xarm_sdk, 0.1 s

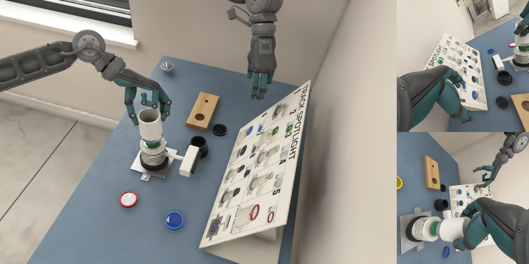R 508 -119 185, 45 -36 -82, 64 77 1, 52, tips 16 13 124, 24 80 125, 7 80 125, -10 43 55. L 678 135 202, -2 3 -100, -62 79 3, 71, tips 15 -4 125, 23 -90 126, 6 -90 126, -10 -40 66. Base. Camera 893 -536 788, -32 56 -76, 84 54 4
right.set_servo_cartesian([508.3, -119.2, 185.1, 179.3, 35.1, 140.0])
right.set_gripper_position(459)
right.move_thumb(15.6, 12.9, 124.4)
right.move_index(24.3, 79.5, 125.5)
right.move_middle(6.8, 80.0, 125.2)
right.move_ring(-10.1, 43.3, 55.3)
left.set_servo_cartesian([677.8, 134.7, 201.8, 178.0, -0.1, -142.0])
left.set_gripper_position(629)
left.move_thumb(14.8, -4.0, 124.5)
left.move_index(23.5, -89.8, 125.7)
left.move_middle(6.1, -90.1, 125.9)
left.move_ring(-9.9, -40.3, 65.7)
base.move(0.0, 0.0, 0.0)

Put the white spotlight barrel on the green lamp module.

right.set_servo_cartesian([508.2, -119.1, 179.0, 179.1, 34.4, 139.9])
right.set_gripper_position(326)
right.move_thumb(17.0, 39.8, 119.4)
right.move_index(23.0, 66.7, 123.6)
right.move_middle(6.4, 67.9, 122.2)
right.move_ring(-10.1, 43.3, 55.2)
left.set_servo_cartesian([677.9, 134.6, 201.8, 178.0, -0.1, -142.0])
left.set_gripper_position(628)
left.move_thumb(14.9, -4.6, 124.5)
left.move_index(23.9, -90.3, 125.7)
left.move_middle(6.5, -90.5, 125.6)
left.move_ring(-9.9, -40.5, 65.7)
